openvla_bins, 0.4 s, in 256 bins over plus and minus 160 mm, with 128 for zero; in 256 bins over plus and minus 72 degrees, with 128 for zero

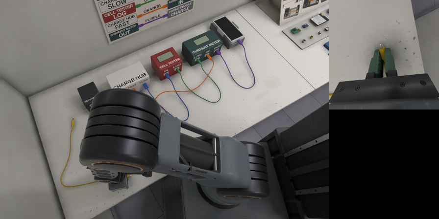R -153 244 750, 1 43 90, 21 88 -42, 8. Base. Camera 793, -1 -43 -90

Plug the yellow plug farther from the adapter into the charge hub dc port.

124 100 96 128 124 119 17 128 128 128
